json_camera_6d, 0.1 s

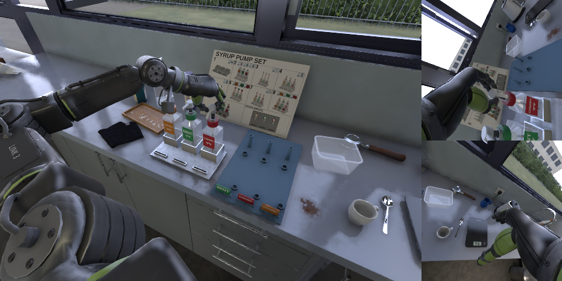R 492 17 291, 0 76 65, 74 -44 51, 96, tips 15 -12 123, 21 106 124, 4 106 125, -13 107 122, -28 104 102. L 3 -104 652, 23 41 88, -95 30 10, 19, tips 15 -30 124, 24 -64 125, 6 -64 125, -10 -43 56, -22 -42 51. Base. Head 48 41. Camera 575, 0 -76 -66
{"right": {"position": [0.492, 0.017, 0.291], "rotation": [-0.668, -0.487, 0.563, 0.744, -0.436, 0.506], "gripper": 0.096, "thumb": [0.015, -0.012, 0.123], "index": [0.021, 0.106, 0.124], "middle": [0.004, 0.106, 0.125], "ring": [-0.013, 0.107, 0.122], "little": [-0.028, 0.104, 0.102]}, "left": {"position": [0.003, -0.104, 0.652], "rotation": [0.218, 0.860, -0.461, -0.949, 0.297, 0.104], "gripper": 0.019, "thumb": [0.015, -0.030, 0.124], "index": [0.024, -0.064, 0.125], "middle": [0.006, -0.064, 0.125], "ring": [-0.010, -0.043, 0.056], "little": [-0.022, -0.042, 0.051]}, "base": [0.000, 0.000, 0.000], "head": [0.840, 0.712]}

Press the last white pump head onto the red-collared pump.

{"right": {"position": [0.492, 0.017, 0.291], "rotation": [-0.668, -0.487, 0.563, 0.744, -0.436, 0.506], "gripper": 0.096, "thumb": [0.015, -0.012, 0.123], "index": [0.021, 0.106, 0.124], "middle": [0.004, 0.106, 0.125], "ring": [-0.013, 0.107, 0.122], "little": [-0.028, 0.104, 0.102]}, "left": {"position": [0.004, -0.104, 0.654], "rotation": [0.210, 0.843, -0.495, -0.957, 0.282, 0.075], "gripper": 0.004, "thumb": [0.017, -0.054, 0.115], "index": [0.022, -0.051, 0.121], "middle": [0.005, -0.053, 0.121], "ring": [-0.011, -0.042, 0.056], "little": [-0.021, -0.042, 0.051]}, "base": [0.000, 0.000, 0.000], "head": [0.839, 0.712]}
